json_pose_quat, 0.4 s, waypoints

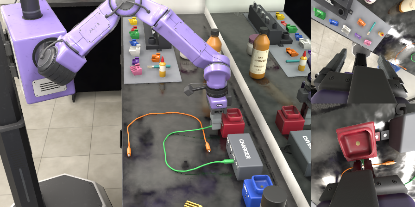R 512 -477 34, 5 -2 -100, -35 -94 0, 11. L 476 53 305, 0 0 -100, 0 -100 0, 94. Base. Camera -99 -1347 817, 34 76 -56, 91 -42 -1
{"right": {"position": [0.512, -0.477, 0.034], "rotation": [0.007, 0.984, -0.177, 0.028], "gripper": 0.011}, "left": {"position": [0.476, 0.053, 0.305], "rotation": [0.000, 1.000, 0.000, 0.000], "gripper": 0.094}, "base": [0.000, 0.000, 0.000]}

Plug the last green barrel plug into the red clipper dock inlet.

{"right": {"position": [0.511, -0.477, 0.034], "gripper": 0.027}}
